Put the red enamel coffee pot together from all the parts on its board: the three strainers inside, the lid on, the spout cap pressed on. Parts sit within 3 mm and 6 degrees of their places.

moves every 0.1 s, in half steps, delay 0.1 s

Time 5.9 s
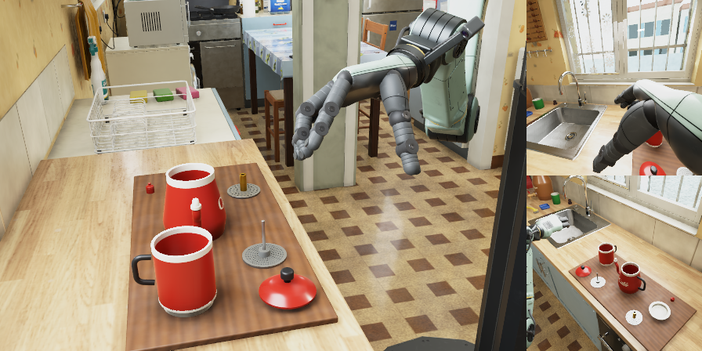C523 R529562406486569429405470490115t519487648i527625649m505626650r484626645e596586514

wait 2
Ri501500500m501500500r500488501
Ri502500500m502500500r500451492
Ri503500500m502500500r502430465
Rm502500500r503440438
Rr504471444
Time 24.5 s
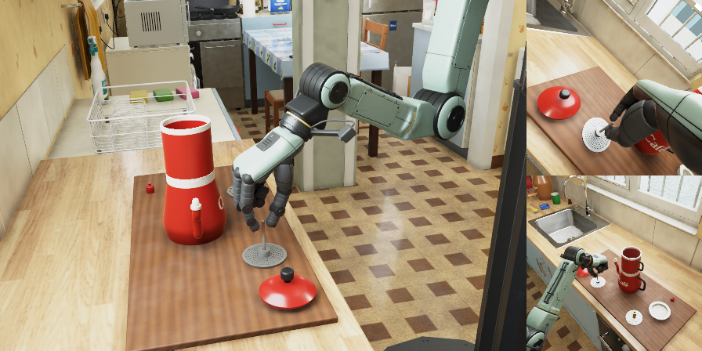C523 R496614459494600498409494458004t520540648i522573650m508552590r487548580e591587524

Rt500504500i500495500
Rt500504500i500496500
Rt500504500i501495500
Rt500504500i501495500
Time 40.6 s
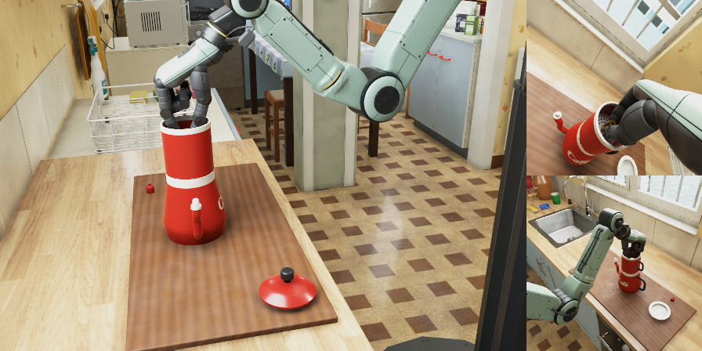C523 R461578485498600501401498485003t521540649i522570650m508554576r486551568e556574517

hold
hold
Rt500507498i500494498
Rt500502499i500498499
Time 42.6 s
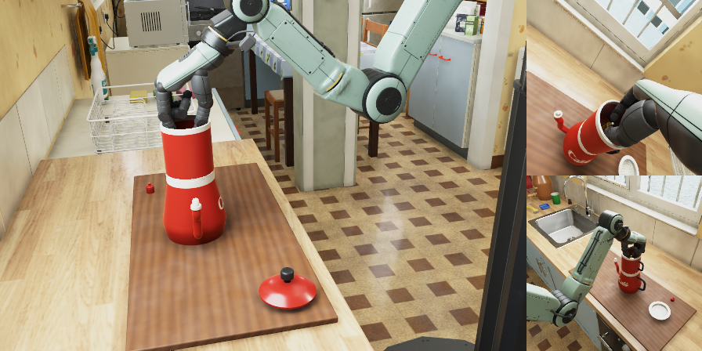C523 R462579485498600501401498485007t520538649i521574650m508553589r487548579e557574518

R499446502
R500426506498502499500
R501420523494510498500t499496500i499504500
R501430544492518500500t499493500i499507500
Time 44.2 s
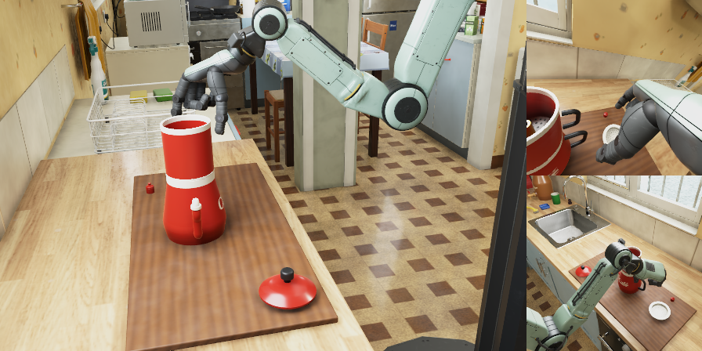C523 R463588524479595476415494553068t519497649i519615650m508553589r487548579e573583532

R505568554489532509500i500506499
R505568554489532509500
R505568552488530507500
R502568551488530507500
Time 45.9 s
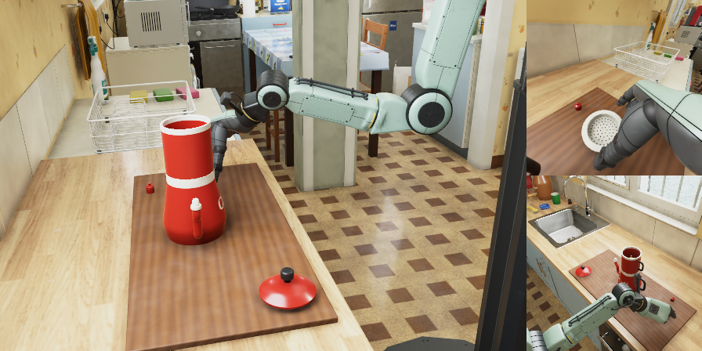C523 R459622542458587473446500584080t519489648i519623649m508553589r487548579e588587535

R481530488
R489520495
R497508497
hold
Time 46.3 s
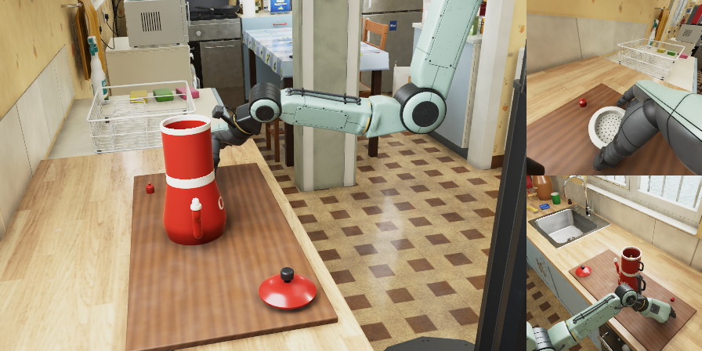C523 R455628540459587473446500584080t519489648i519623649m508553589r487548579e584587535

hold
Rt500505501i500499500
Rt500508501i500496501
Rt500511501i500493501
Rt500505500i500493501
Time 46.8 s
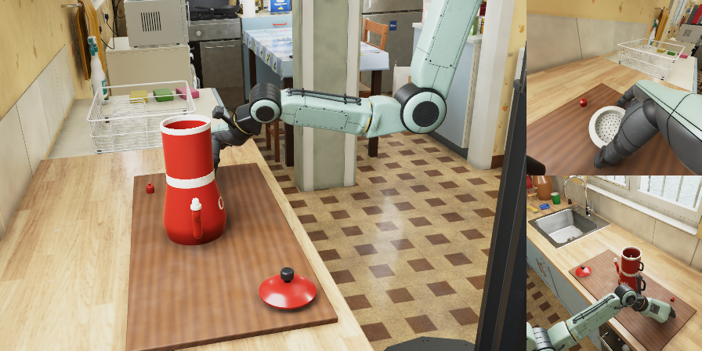C523 R455627539458587473446500584074t519494649i519621649m508553589r487548579e584587535

Rt500504500i500495500
Rt500499500i501500500
Rt500505501i500496501m500500499r500500499
Rt501511501i501491502m500499496r500500496
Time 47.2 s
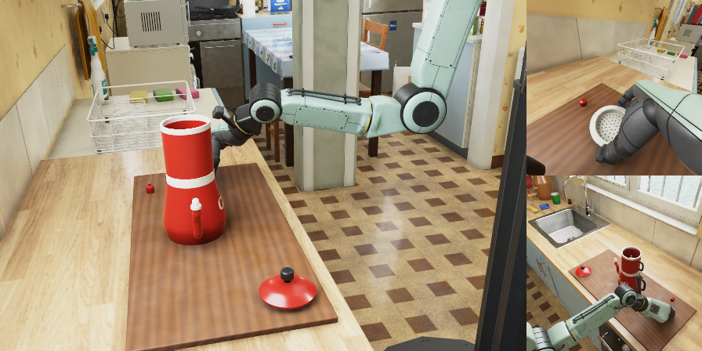C523 R455627540458587473446500584067t519499649i520616650m508553589r487548579e584587535

Rt501514501i501486502
Rm500500496r500500496
Rm500500496r500500497
Ri500488501m500500496r500500497
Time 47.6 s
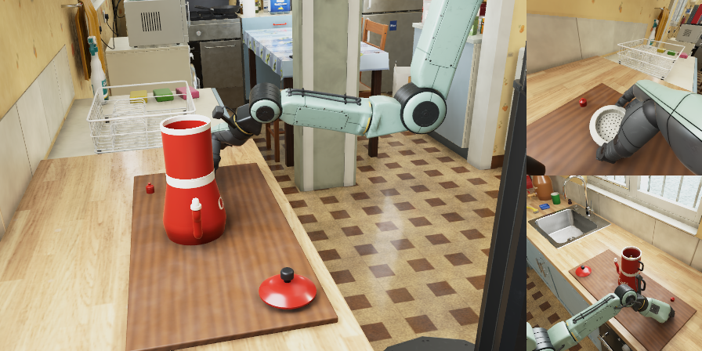C523 R455627540458587473446500584063t520501649i520614651m508552585r487549575e584587535

R500500500m500500496r500501497
R500498500t500512501m500500496r500501497
R500486500
R501468498m500500496r500501497
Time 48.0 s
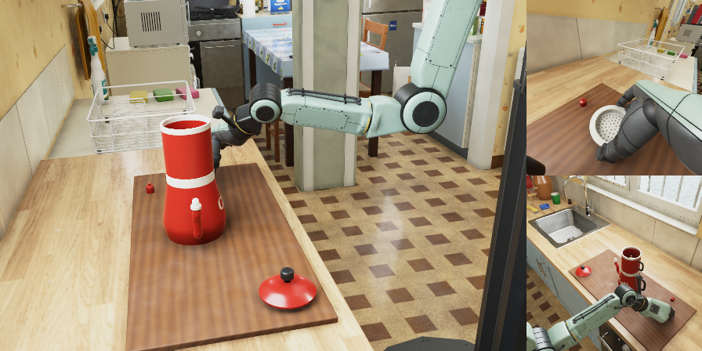C523 R455627540458587473446500584063t520501649i520614650m508552580r487549571e584587535

R500442492501498498500
R500418485503496497500
R502404480503494497500m500502499r500502498
R502398473504492495500
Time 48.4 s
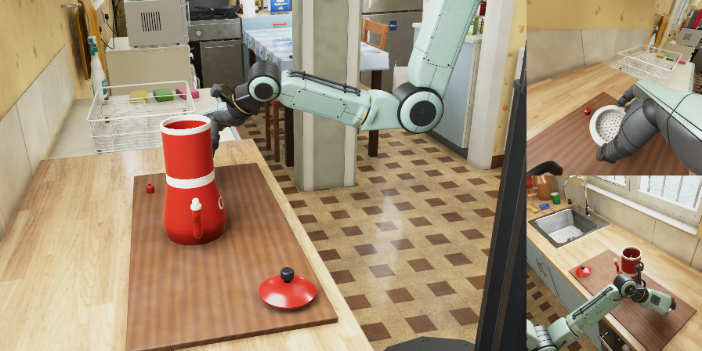C523 R456613537460588474444500583063t519501649i520614650m508552576r486550568e582586534

R503396470504492495500
R503396470504492495500
R502396471502492492500
R501396467502492492500
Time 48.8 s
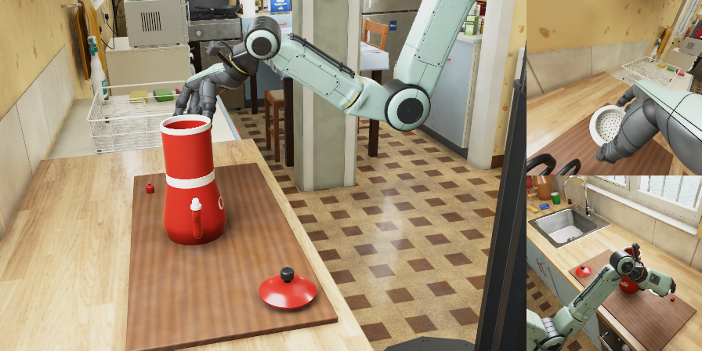C523 R457590531464590474440499580064t519501649i520614650m508554576r486552567e574584532

R502402457504492495500
R505412443504492495500
R508434423504492493500
R511456407504490493500
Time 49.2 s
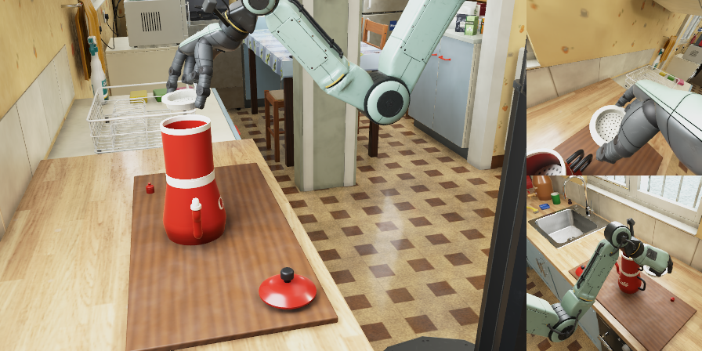C523 R458570520469591474436499576064t519501649i520614650m508554576r486552567e562578527

R512478397504492495500
R512492397504492495500
R512498405504492495500
R511500422503494497500
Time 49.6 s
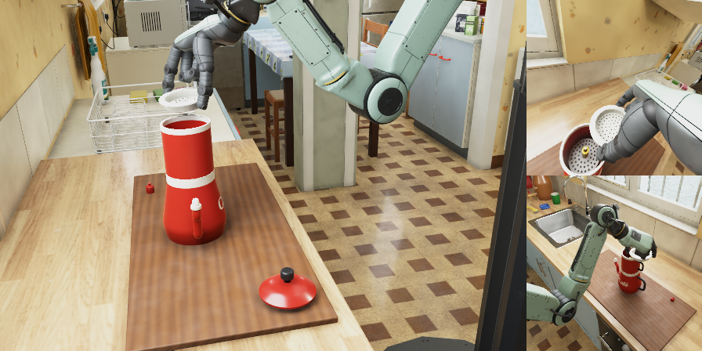C523 R461566498474594476431500572064t519501649i520614650m508554576r486552567e557574517

R508500446501496498500
R503498470
R502498486
hold
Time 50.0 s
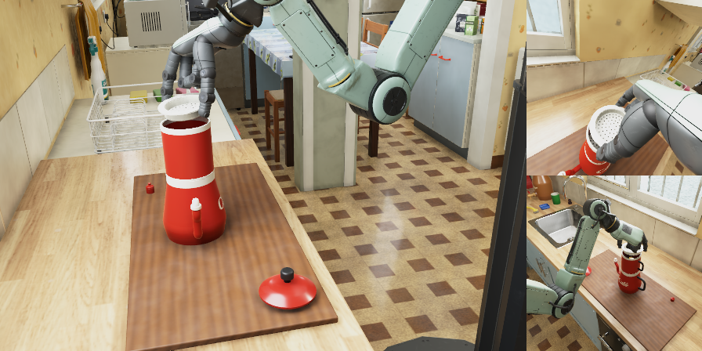C523 R462566487476594476429500571064t519501649i520614650m508554576r486552567e557572510

hold
hold
R497506495501500496500
R495514490502500494500
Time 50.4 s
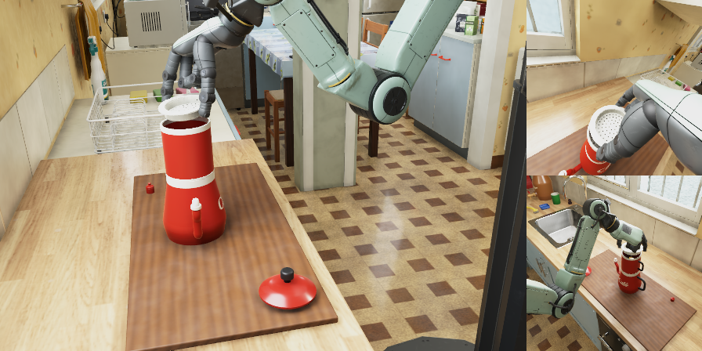C523 R463566487476594476429500571064t519501649i520614650m508554576r486552567e557572510

R495518490501500496500
R497518495
R501514498499500502500
R500512500497500503500
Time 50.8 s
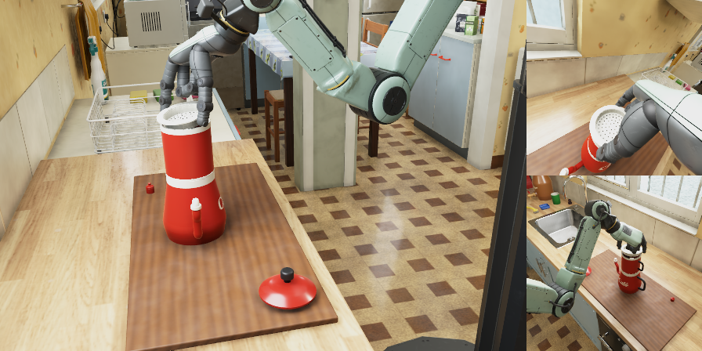C523 R462570485479595477429501571064t519501649i520614650m508554576r486552567e556572510

R500510500494500507500
R502510501491500510500
R503512503488500511500
R503512505488500511500
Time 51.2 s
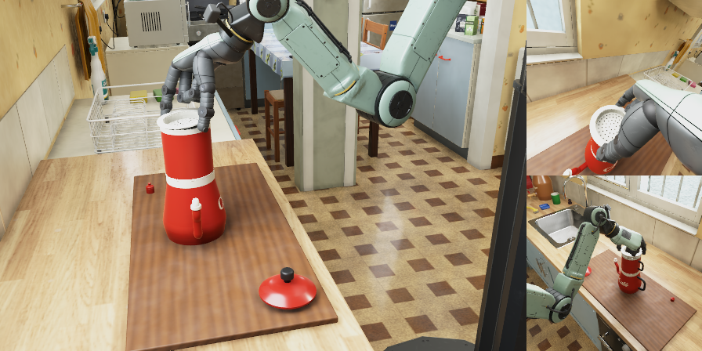C523 R462572485473592472429501571064t519501649i519614650m508554576r486552567e560575512

R503508503491500510500
R503506503494500507500
R501504502497500503500
hold
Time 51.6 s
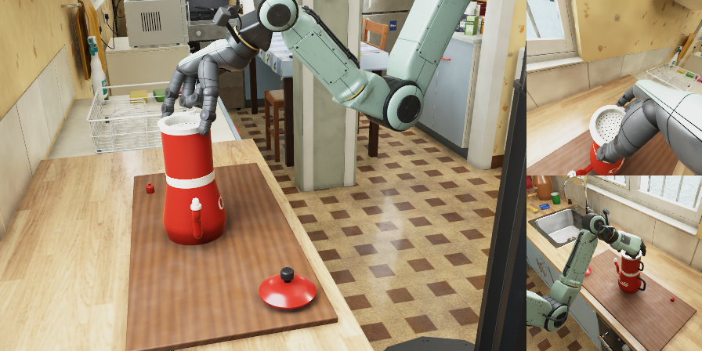C523 R462574485468589466429501571064t519501649i520613650m508554576r486552567e565578515

hold
Rt500506500i500494501
Rt500501500i500500501
Rt500499500i500501500
hold
Rt500499501i500500499
Rt500499500i500501500
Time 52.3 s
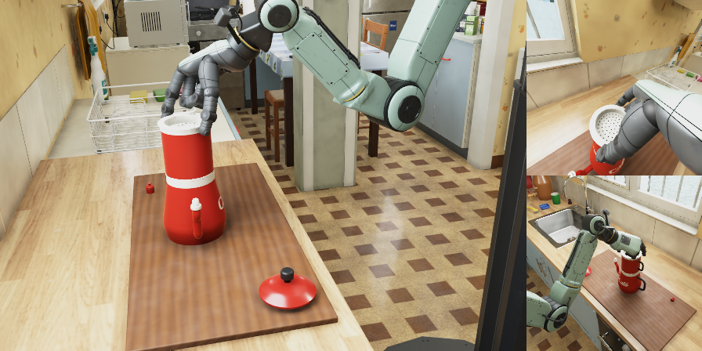C523 R462574485468588466429501571067t519499649i520615650m508554576r486552567e565578516

Rt500495500i500505500m500500501r500500501
Rt500493499i500506499m500499506r500498505
Rm500498509r500498506
Rt501496500m500498509r500499506
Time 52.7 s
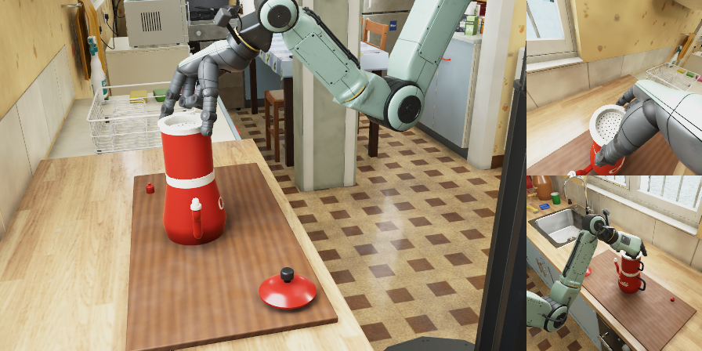C523 R462574485468588466429501571075t519493649i520620650m508553579r487551570e565578516

Rm500500507r500499506
Rm500500505r500499506
Ri500506498r500498505
Ri500507498
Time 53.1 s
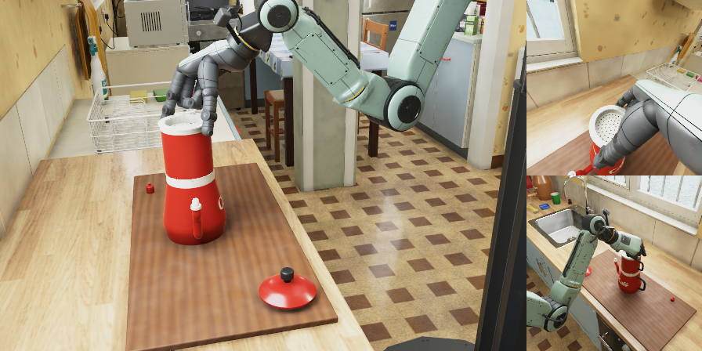C523 R462574486468588466429501571075t520490648i520617651m508552589r487549578e565578516

hold
R500492500i500504499
R500480500
R509466492t500505501i500496501
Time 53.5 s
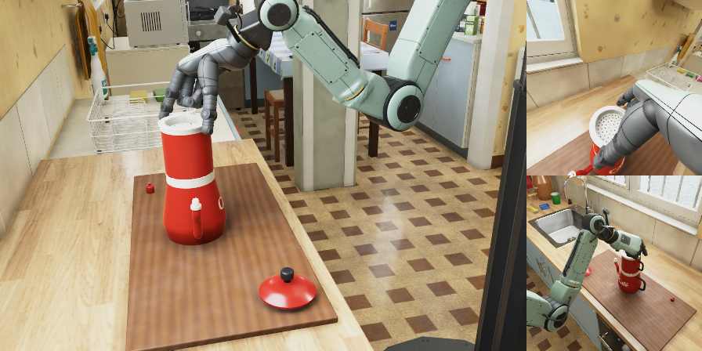C523 R462573485468588466429501571078t520490648i520623649m508552589r487548579e565578515

R520450481500498500500t500509501i500492501
R536452465500494500500t500512500i500490500
R551470448500492500500t499510500i499490500
R560488441500490500500t499509500i499490500
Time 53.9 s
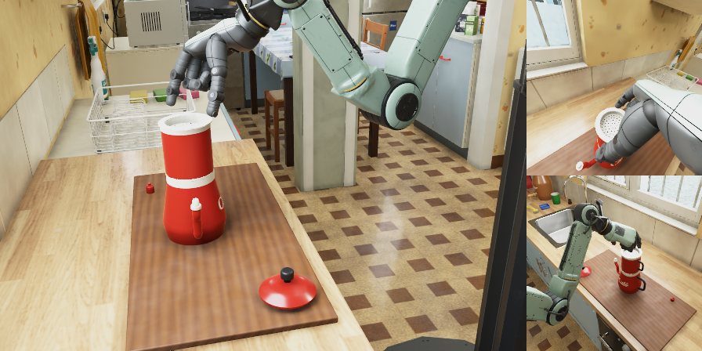C523 R468563480468588465427501569062t520501649i520613650m508552589r487548579e563576512

R562500439500490500500t500509500i500490500
R560512441500490500500t500511500i500489500
R559522442498488499500t500509500i500490500
R556532444498488499500t500509500i500490500
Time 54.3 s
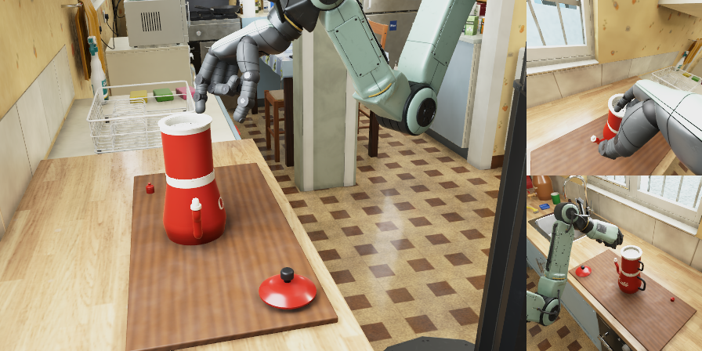C523 R482564466470588463422500563045t520512649i519600650m508552589r487548579e570578508

R553540447500490500500t500509500i500489500
R550550450500490500500t500509500i501489500
R547558454498488499500t500509500i500495500
R542562458498488499500t500503500i500496500
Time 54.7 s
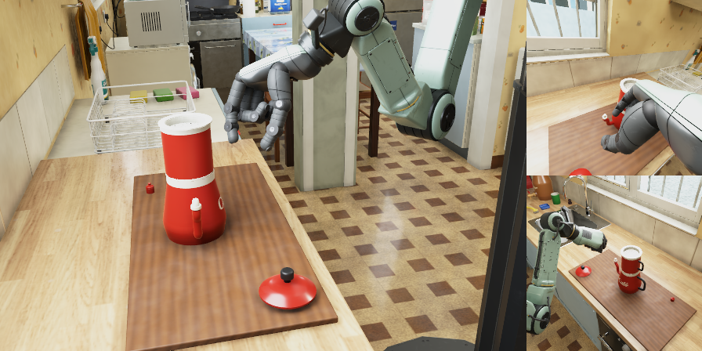C523 R494574454473588461418500557027t520523649i520587650m508552589r487548579e580582509

R538566463498490499500t500503500
R536570465498490499500t500502499i500495499
R535572467499490502500i500499500
R532574470499490502500t500501500
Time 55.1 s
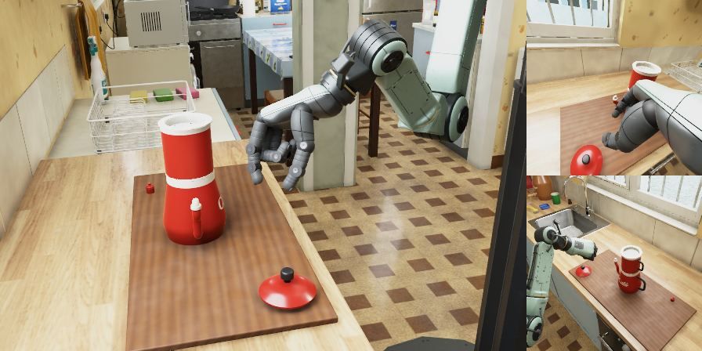C523 R503589446476588458413500550021t520527649i520583650m508552589r487548579e589585514

R529576473498490499500
R523574473498492499500
R516570474500494500500
R509556478500496500500
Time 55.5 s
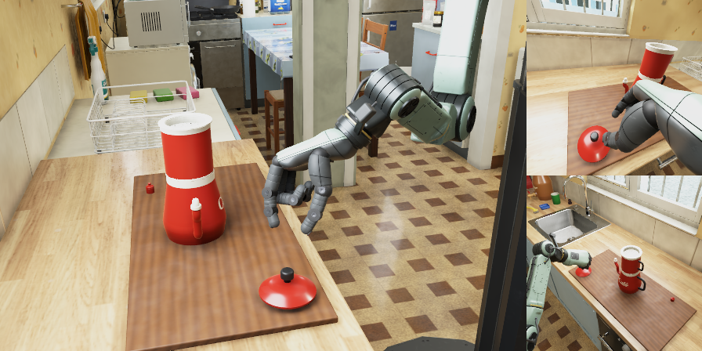C523 R509606439479588457410500544022t520528649i520584650m508552589r487548579e596587520

R501536484
R498518491
hold
hold
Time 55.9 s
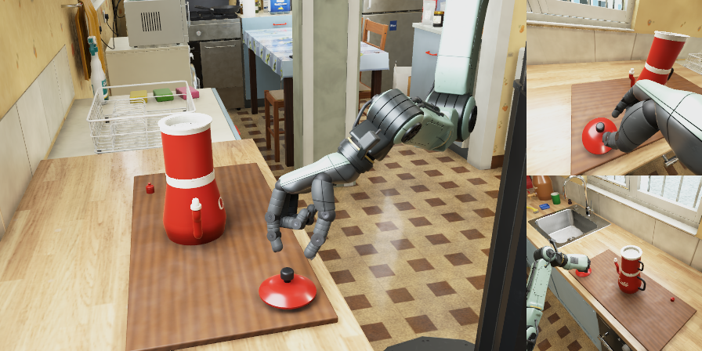C523 R509613436479588457410500543022t520528649i520584650m508552589r487548579e597588521

hold
R500500500
R497504495t500501500i500499500
R495510488t500505499i500495499m500500499r500500499
R491520481t500502500i500498500m499500500r500500501
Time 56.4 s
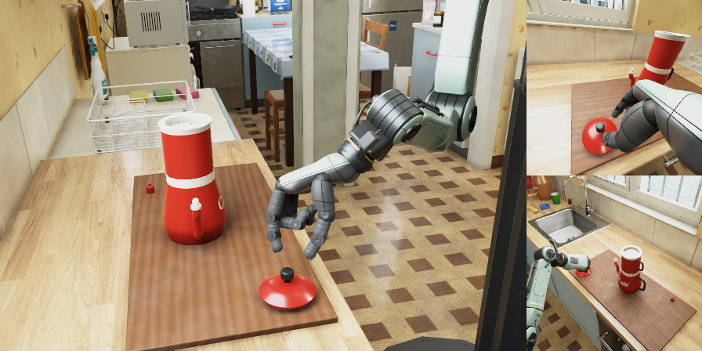C523 R509614436479588456410500543021t520528649i520584650m508552589r487548579e596587520

R488532476t500502500i500498500r500500501
R488532478t500504499i501495499m500500499r500500499
R492524485t500501500i500498500m500500501r500501500
R496514493i499500500
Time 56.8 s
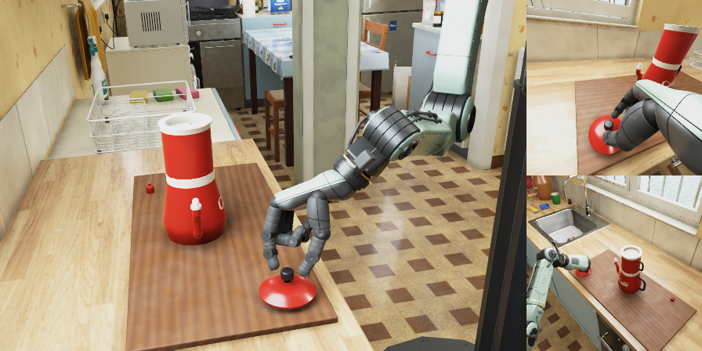C523 R506619431479588457410500543016t520531649i520581650m508552589r487548580e594587517

Ri500502501r500500501
Ri500501500
Rt500501500i500498500
Rt500505500i500494500
Ri500495500
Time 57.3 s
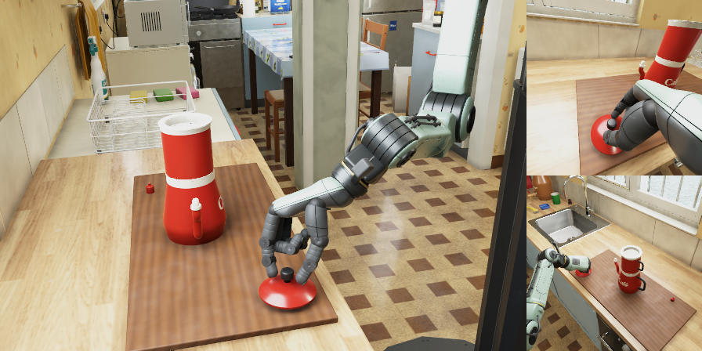C523 R506621430479588456410500543016t520531649i520581650m508552590r487548580e594586516

Rt500505500i501494500
Rt500504500i501494500
Rt500504500
Rt500501499i500498499
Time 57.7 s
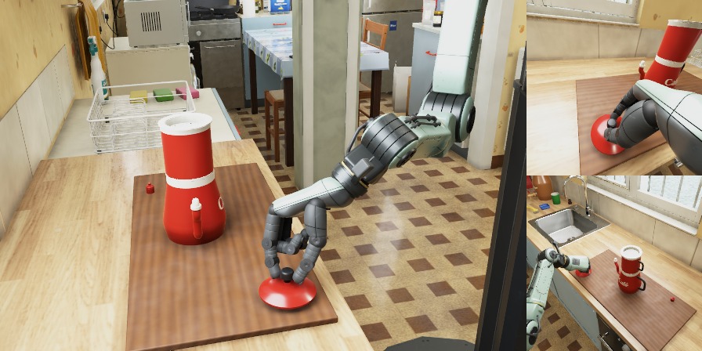C523 R506621430479588456410500543008t520536649i521575651m508552590r487548580e594586516

Rt500505498i500495498m500500498r500500498
Rt500509497i501491497m500499496r500500496
Rt501510497i502490497
Rt501510498m500500496r500500496
R500500500m500500496r500500497
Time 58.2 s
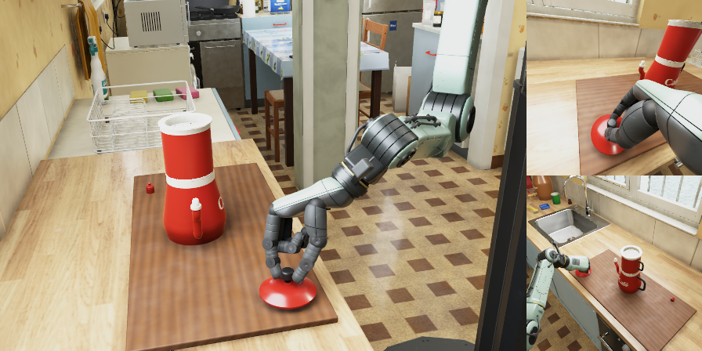C523 R506621430479588456410500543006t519537648i521573650m508551586r487548576e594587516

Ri501491497m500500496r500500497
Rm500500496r500501497
hold
R500498500m500500496r500501497
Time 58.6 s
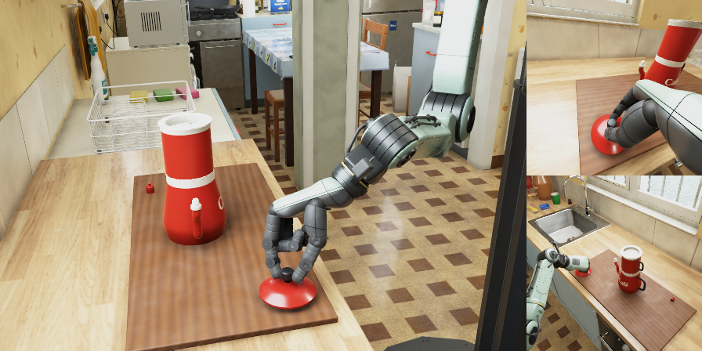C523 R506621430479588456410500543006t519538648i521573650m508552581r487549572e594586516

R499486502
R497470503m500501497r500501497
R490446514500502500500
R482424524500504500500
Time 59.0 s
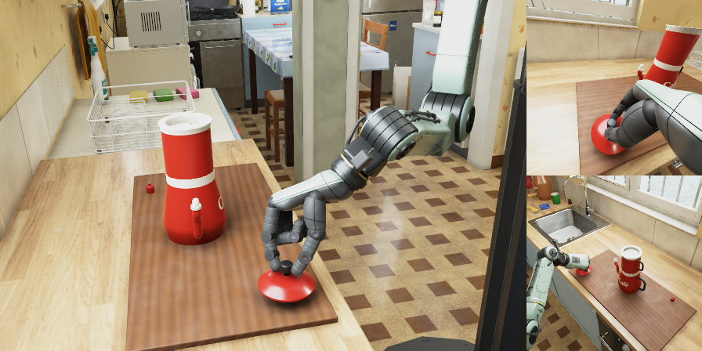C523 R505617431479588456410500543006t519538648i521573650m508552578r486550569e594586516

R475416536500508500500m500501498r500501498
R468414545500510500500
R465414548500510500500
R464414550500510500500
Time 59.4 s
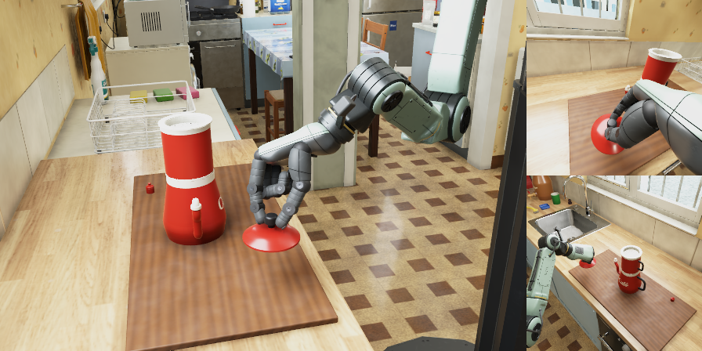C523 R499598439476587457413500549007t519538648i521573650m508554576r486551567e590586514

R464414550500510500500
R465412548500510500500
R465412548502510501500
R465414548502510501500
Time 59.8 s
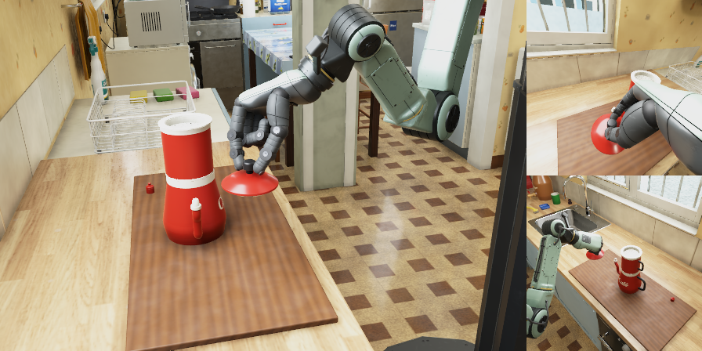C523 R491578450473587459416501555007t519538648i521573650m508554575r486551567e583583510

R462416551500510500500
R461420555500512500500
R454434563502512501500
R447452572502512501500
